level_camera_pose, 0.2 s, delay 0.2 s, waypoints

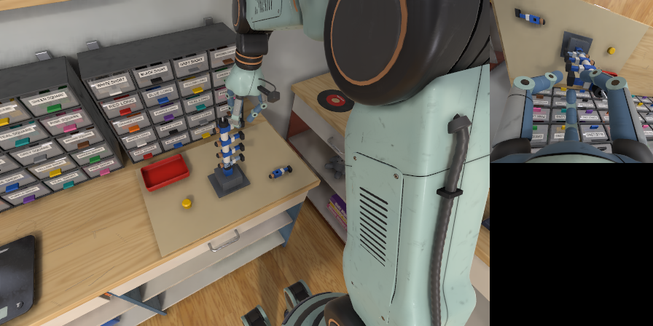R -10 418 485, -11 99 -5, -97 -12 -20, 31, tips 0 -24 146, 21 12 147, -21 12 146. Base. Head -28 52. Camera 693, 0 78 62, 100 0 0
R498604371489599495403488480031t500500500i500500500m500500500 B500500500 E500500

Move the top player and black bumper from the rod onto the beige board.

R497606371489599495403488480032t500499501 B500501500
